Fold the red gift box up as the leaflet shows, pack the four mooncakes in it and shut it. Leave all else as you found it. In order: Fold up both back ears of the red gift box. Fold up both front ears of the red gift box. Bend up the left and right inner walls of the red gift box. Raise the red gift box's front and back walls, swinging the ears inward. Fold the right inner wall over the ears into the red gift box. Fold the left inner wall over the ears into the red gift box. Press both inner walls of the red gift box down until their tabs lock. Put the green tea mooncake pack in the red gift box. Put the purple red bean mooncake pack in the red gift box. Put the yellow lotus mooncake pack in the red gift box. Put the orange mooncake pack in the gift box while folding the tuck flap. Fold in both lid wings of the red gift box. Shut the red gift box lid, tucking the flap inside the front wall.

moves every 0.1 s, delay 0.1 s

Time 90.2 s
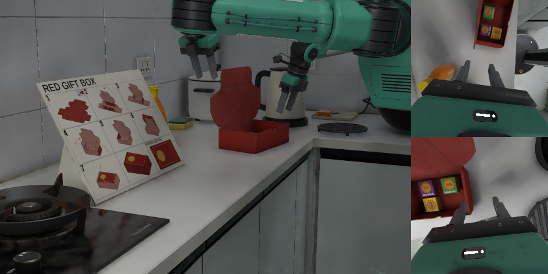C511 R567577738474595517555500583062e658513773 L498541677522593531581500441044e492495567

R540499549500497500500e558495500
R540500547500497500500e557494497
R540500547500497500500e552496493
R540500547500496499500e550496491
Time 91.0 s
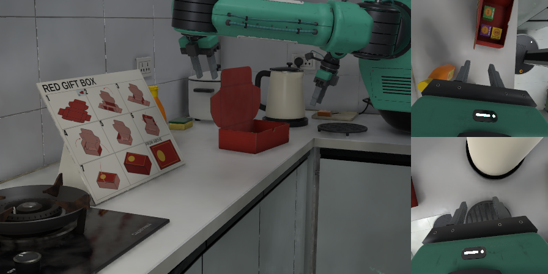C511 R602578781472595514546500589062e706509768 L498541677522593531581500441044e492496567

R530503551500496499500
R525504554501496499500
R519506557501497500500e495500502
R515507558501497500500e487499506
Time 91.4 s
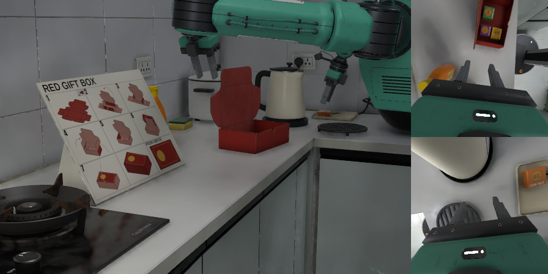C511 R615580805472595512542500591062e715509764 L498541677522593530581500441044e492496567

R512508558501497500500
R511508560501497500500
R511508559501496500500
R510508556501496500500
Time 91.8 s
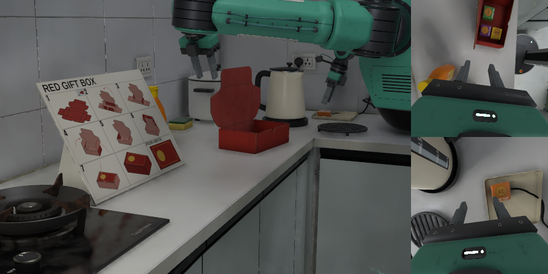C511 R621584832471595511537500593062e708510767 L498541677522593530581500441044e492495567

R506505535
R501500511
hold
hold
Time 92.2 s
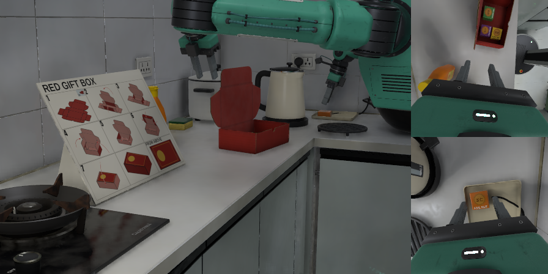C511 R624586845471595510534500594062e699513770 L498541678522593530581500441044e492495567

hold
hold
R499499498
R498499497
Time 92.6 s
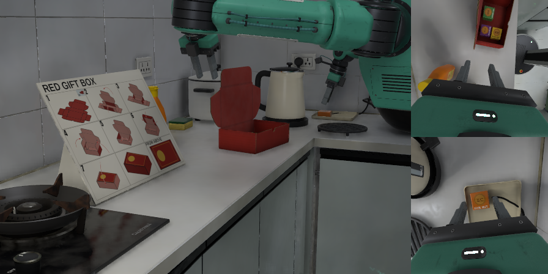C511 R623586845471595511534500594062e699513770 L498541677522593530581500441044e492495567

hold
hold
hold
R501512499 L507493515500501501460
